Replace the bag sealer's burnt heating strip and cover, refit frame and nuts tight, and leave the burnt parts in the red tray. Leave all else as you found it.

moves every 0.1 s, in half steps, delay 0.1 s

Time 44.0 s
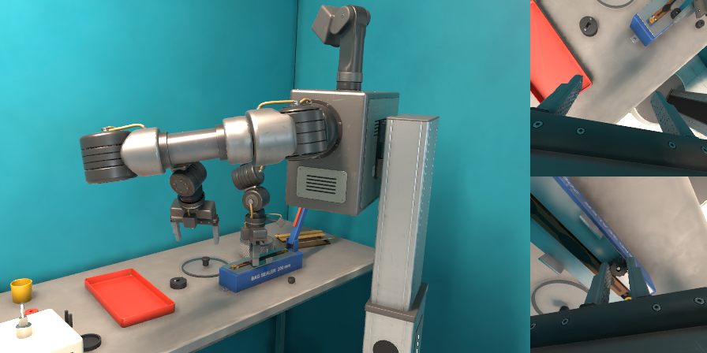C512 R497654610500600500543500409024e506555663 L459617557505590543599500488097e428546474

R500500500500372500500
R500500500500374500500
R500500500500374500500e488480492
R500500500500372500500
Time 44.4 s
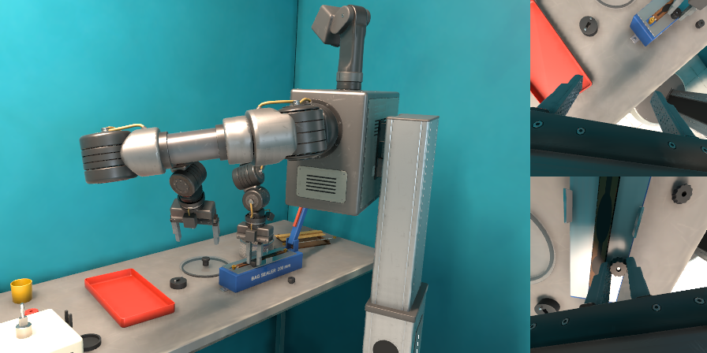C512 R497654610500600500597500476024e504552662 L459617557505590543599500488097e428546474

R501500501500372500500
R500500500500372500500e496494496
R501500501500374500500e500502497
R501500501500374500500
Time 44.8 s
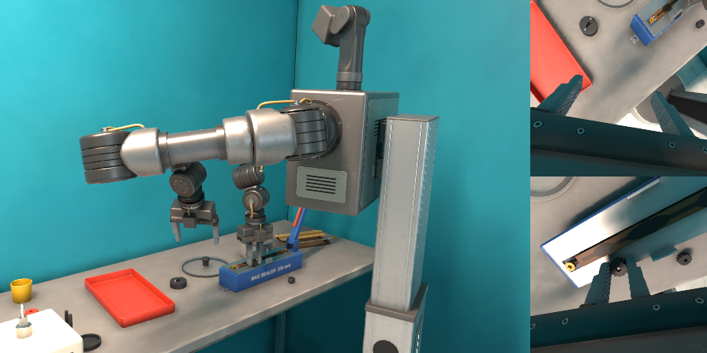C512 R497653610500600500579500561024e502549660 L459617557505590543599500488097e428546474

R501500501500372500500e498498496
R501500501500372500500e503504503
R501500501500372500500
R501500501500372500500
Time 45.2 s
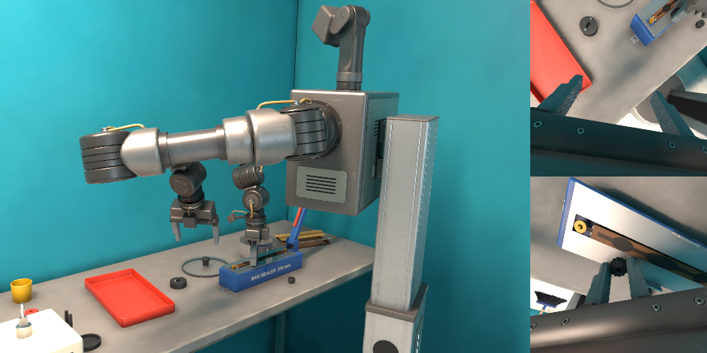C512 R497653610500600500502500600024e502549660 L459617557505590543599500488097e428546474

R501500501500372500500e503504503
R501500501500374500500
R500500500500372500500
R501500501500372500500e500500500
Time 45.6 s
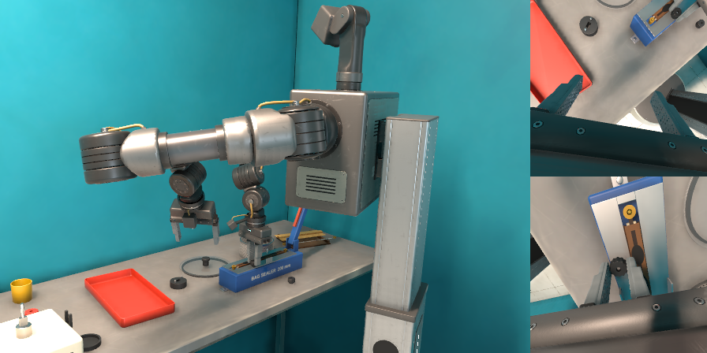C512 R497653610500600500424500565024e502549660 L459617557505590543599500488097e428546474

R500500500500372500500
R500500500500374500500
R501500501500372500500
R501500501500380500510
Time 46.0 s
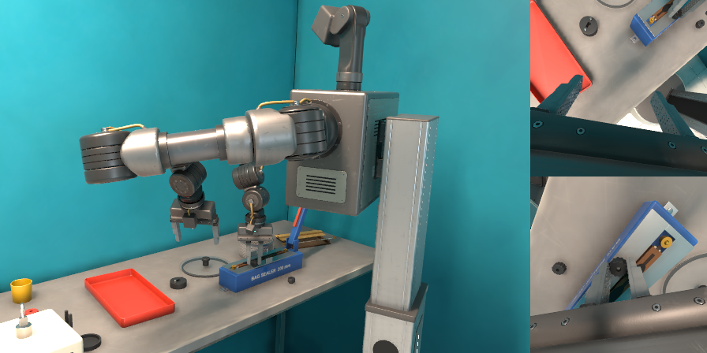C512 R497653610500600500402500481024e502548660 L459617557505590543599500488097e428546474

R501500501500422500509
R500500500500468500500
hold
R500498500499508501500
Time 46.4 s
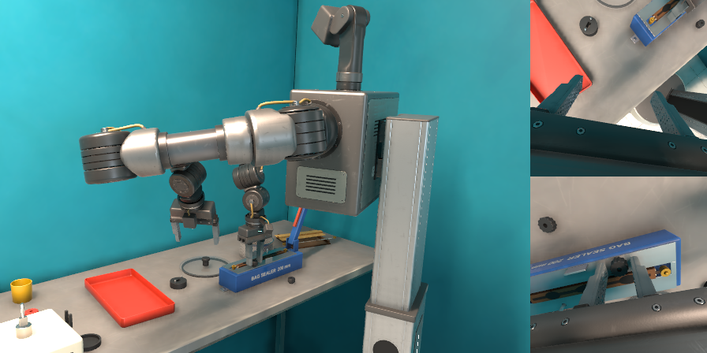C512 R497653610500600500428500431034e500546658 L459617557505590543599500488097e428546474

R500498500500550500500
R500500500500596500500
R500500500500622500500
R500500500500626500500
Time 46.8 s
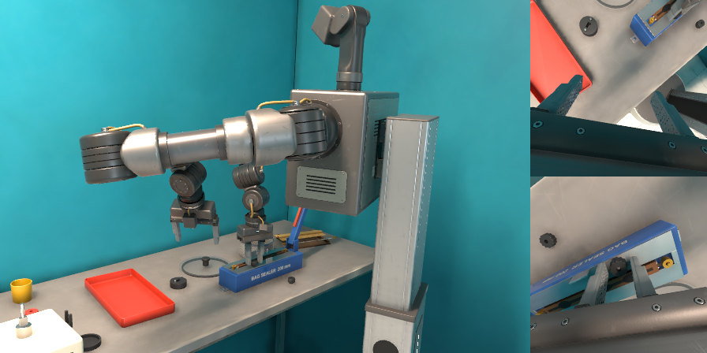C512 R497653610500600500409500458033e502547659 L459617557505590543599500488097e428546474

R501500501500628500500e509516505
R500500500500626500500
R500500500500628500500
R500500500500628500500
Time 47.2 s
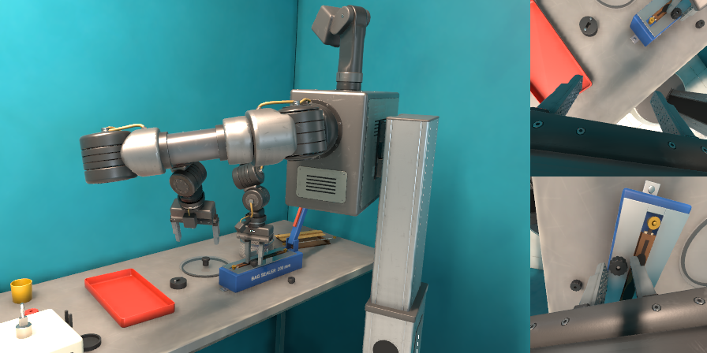C512 R497653610500600500410500543033e504551661 L459617557505590543599500488097e428546474

R500500500501628501500e507516504
R501500499500626500500
R500500500500628500500
R500500500500628500500
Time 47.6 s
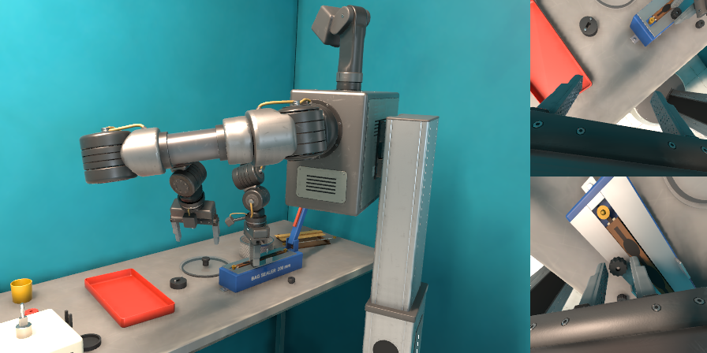C512 R497653610500600500489500599033e507556663 L459617557505590543599500488097e428546474

R500500500501626499500e507514504
R500500500500626500500
R500500500500628500500
R501500499500628500500e507514501
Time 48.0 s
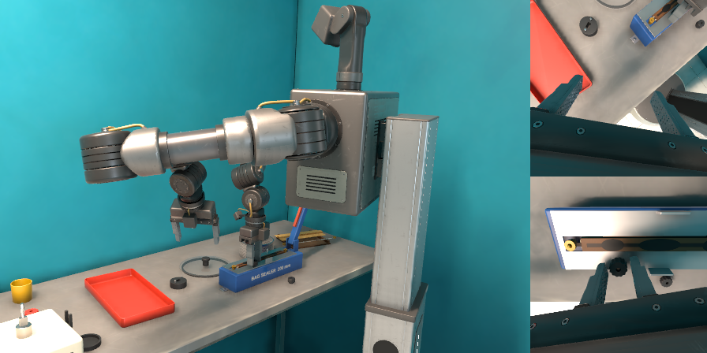C512 R497653610500600500562500579033e508558664 L459617557505590543599500488097e428546474

R500500500500628500500e496496496
R500500500500626500500e494492495
R500500500500628500500
R500500500500628500500e506510503
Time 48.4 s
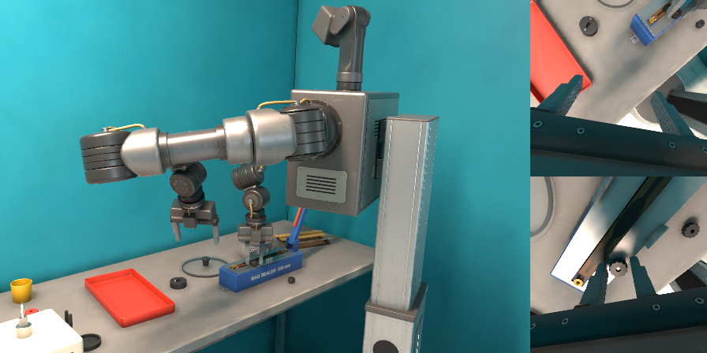C512 R497653610500600500600500501033e509559664 L459617557505590543599500488097e428546474

R501500501500628500500e497496497
R500500500500628500500e494492497
R500500500500626500500
R500500500500618500468
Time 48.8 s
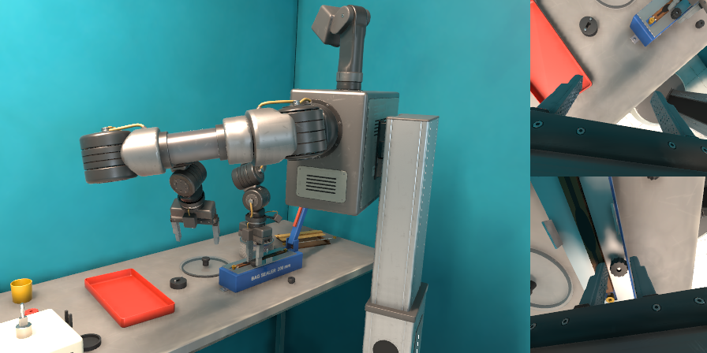C512 R497653610500600500563500423033e509559664 L459617558505590543599500488097e428546474

R500498500500578500500
R501500501499534499500
hold
hold
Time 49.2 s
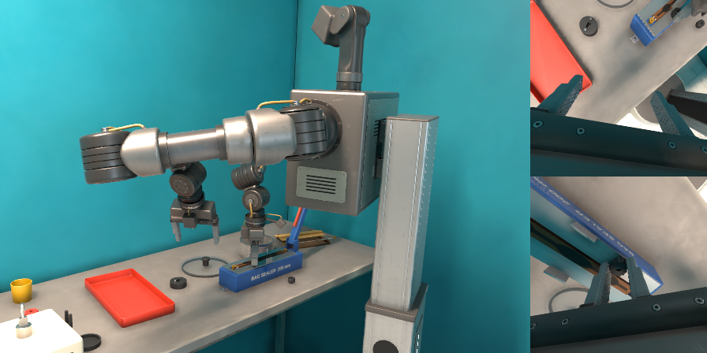C512 R497653610500600500512500401024e510561665 L459617557505590543599500488097e428546474

hold
R501500501500450500500e493488496
R501500501500400500500
R501500501500372500500
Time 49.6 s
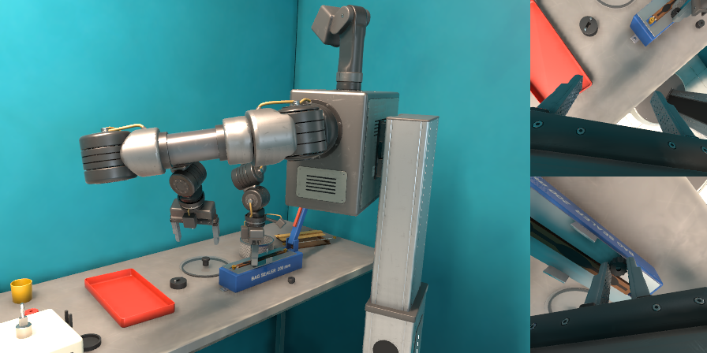C512 R497653610500600500521500402024e510561665 L459617557505590543599500488097e428546474

R501500501500370500500e490482496
R501500501500370500500
R501500501500374500500
R501500501500374500500e488482492
